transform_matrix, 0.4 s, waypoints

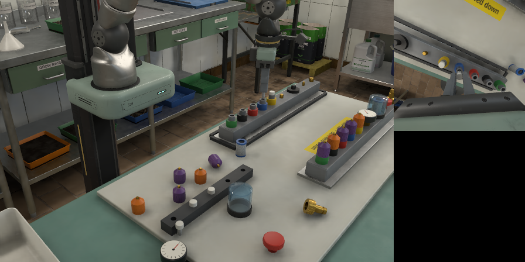R 525 161 125, 0 0 -100, 50 -87 0, 14. Camera 1079 -722 542, -59 65 -48, 74 68 0
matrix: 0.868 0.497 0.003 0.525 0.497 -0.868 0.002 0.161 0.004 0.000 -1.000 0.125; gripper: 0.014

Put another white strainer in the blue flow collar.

matrix: 0.868 0.497 0.003 0.525 0.497 -0.868 0.002 0.160 0.004 0.000 -1.000 0.116; gripper: 0.000
